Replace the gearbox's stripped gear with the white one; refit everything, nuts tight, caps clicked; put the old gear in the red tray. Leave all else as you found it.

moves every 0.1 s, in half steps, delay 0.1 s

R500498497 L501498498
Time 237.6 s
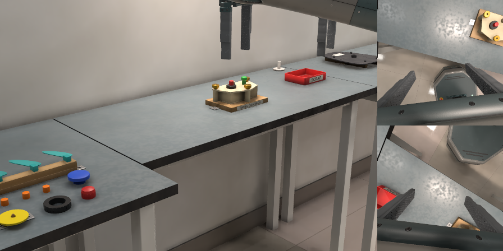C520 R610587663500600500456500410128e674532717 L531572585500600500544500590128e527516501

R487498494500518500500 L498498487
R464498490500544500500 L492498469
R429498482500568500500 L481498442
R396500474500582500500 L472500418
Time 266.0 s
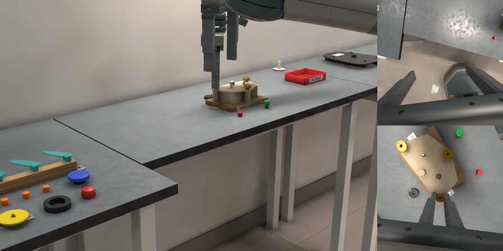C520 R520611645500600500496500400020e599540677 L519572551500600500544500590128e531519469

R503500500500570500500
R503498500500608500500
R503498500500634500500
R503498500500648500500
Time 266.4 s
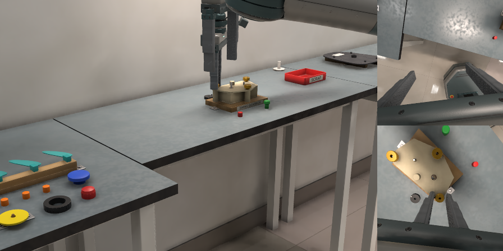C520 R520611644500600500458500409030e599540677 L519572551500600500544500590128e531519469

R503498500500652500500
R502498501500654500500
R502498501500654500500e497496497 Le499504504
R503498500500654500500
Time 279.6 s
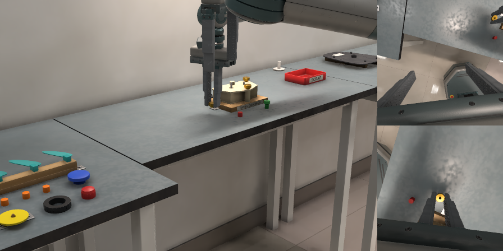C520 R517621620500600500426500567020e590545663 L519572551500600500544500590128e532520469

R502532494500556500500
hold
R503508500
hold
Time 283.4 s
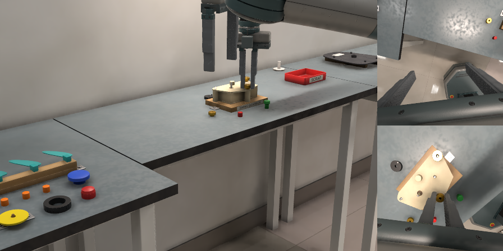C520 R545611643500600500600500492020e615535693 L519572551500600500544500590128e532520469

R503498500500348500500
R503498500500346500500
R503498500500346500500
R503498500500346500500e498502499
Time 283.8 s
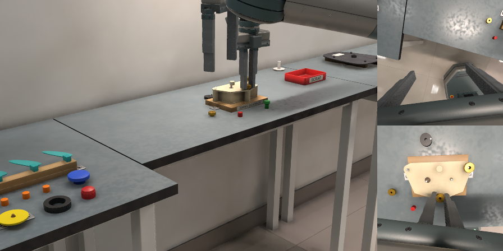C520 R545611643500600500574500567020e615537693 L519572551500600500544500590128e532520469

R503498500500346500500
R503498500500346500500
R503498500500346500500
R503498500500346500500
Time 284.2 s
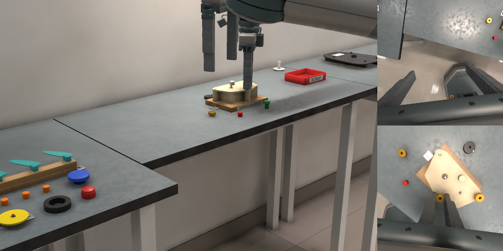C520 R545611643500600500500500600020e615537693 L519572551500600500544500590128e532520469

R503498500500346500500
R503498500500346500500
R503498500500344500500e500504500
R503498500500344500500
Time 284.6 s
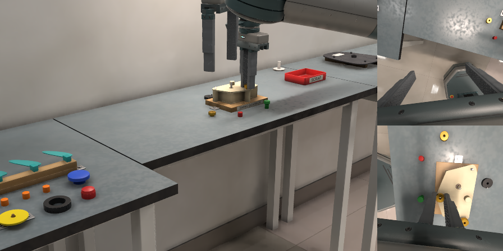C520 R545611643500600500426500567020e615538693 L519572551500600500544500590128e532520469

R503498500500346500500
R503498500500346500500
R503498500500346500500
R503500500500346500500e498500499
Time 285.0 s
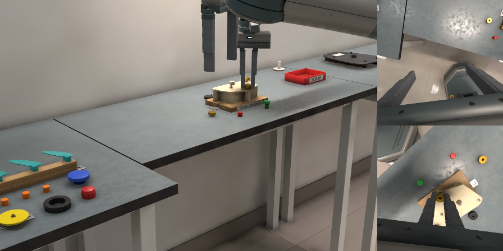C520 R545611643500600500401500489020e615539693 L519572551500600500544500590128e532520469

R503500500500346500500
R503500500500346500500
R503500500500346500500
R503500500500346500500
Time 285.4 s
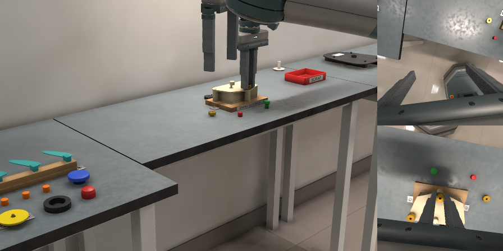C520 R545611643499600500441500419020e615539693 L519572551500600500544500590128e532520469

R503500500500346500500
R503500500500352500500
R503500500500392500500
R503500500500436500500
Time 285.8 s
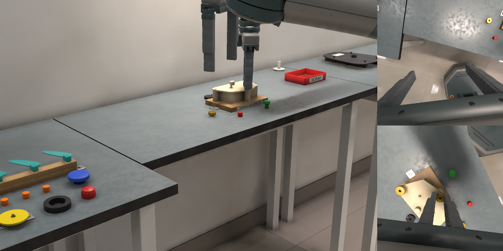C520 R545611643500600500519500402020e615540693 L519572551500600500544500590128e532520469

hold
hold
hold
hold
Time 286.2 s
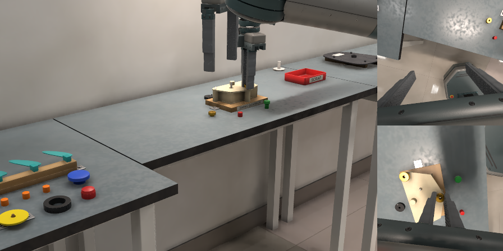C520 R545611643500600500537500407020e615540693 L519572551500600500544500590128e532520469

R503500500500512500510
R503500500500530500500
R503500500500570500500e495496496
R500498500500608500500
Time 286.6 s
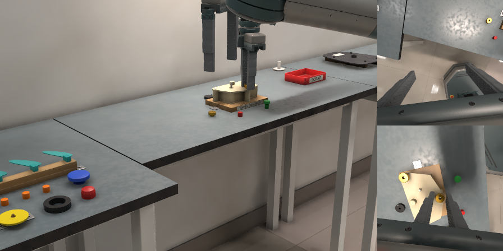C520 R546611643500600500529500404030e615540693 L519572551500600500544500590128e532520469

R500496500500634500500
R500496500500648500500
R503498500500652500500
R503498500500654500500
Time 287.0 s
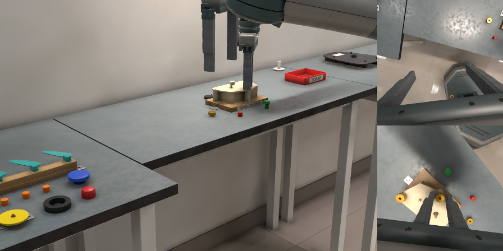C520 R545611643500600500460500408030e615539693 L519572551500600500544500590128e532520469

R503498500500654500500e495494496
R503498500500654500500 L503498500
R503498500500654500500
R503498500500654500500
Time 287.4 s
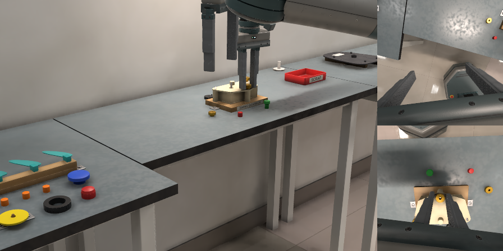C520 R545611643500600500405500468030e615538693 L519572551500600500544500590128e532520469

R502498501500654500500
R500498500500654500500
R500498500499654502500e498496499
R501498498500654500500
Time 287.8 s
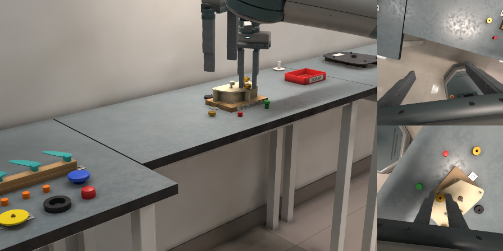C520 R545611643500600500413500549030e615538693 L519572551500600500544500590128e532520469

R503498500502654501500
R503498500500654500500
R503498500500654500500
R502498501500654500500
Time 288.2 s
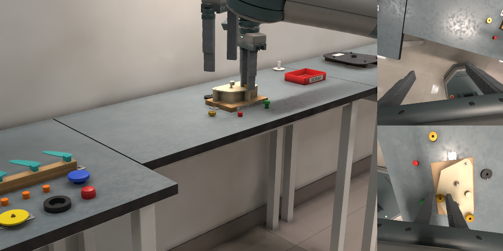C520 R545611643500600500478500598030e615537693 L519572551500600500544500590128e532520469

R502498501500654500500e495496496
R503498500500654500500
R503498500502654501500
R503498500500646500500
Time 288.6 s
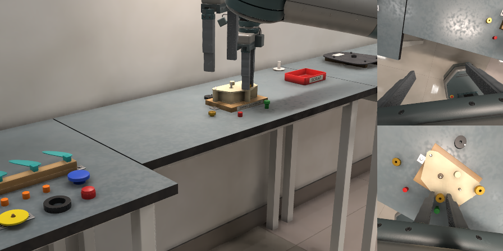C520 R545611643500600500558500582030e615537693 L519572551500600500544500590128e532520469

R503498500500608500500
hold
R503498500500526500500
hold
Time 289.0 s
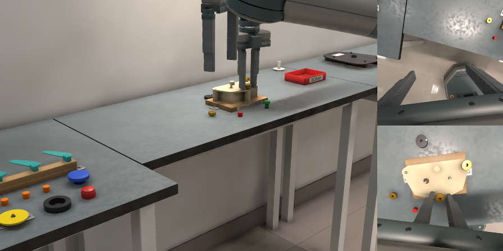C520 R545611643500600500592500539030e615536693 L519572551500600500544500590128e532520469

hold
hold
R502500501500488500470
R502500501500470500500
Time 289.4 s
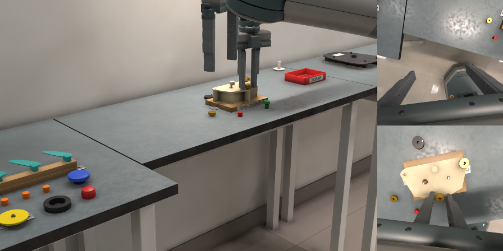C520 R546611643500600500593500537024e615536693 L519572551500600500544500590128e532520469

R502500501500432500500e495500496
R502500501500394500500
R502500501500366500500
R502500501500352500500
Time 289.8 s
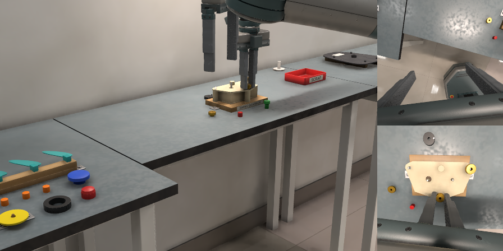C520 R545611643500600500579500562020e615536693 L519572551500600500544500590128e532520469

R502500501500348500500
R502500501500346500500
R502500501500346500500e500504500
R502500501500346500500
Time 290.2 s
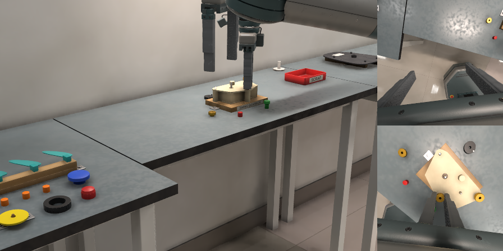C520 R546611643500600500499500600020e615538693 L519572551500600500544500590128e532520469

R501500498500346500500
R501500498500346500500
R501500498500346500500
R501500498500346500500
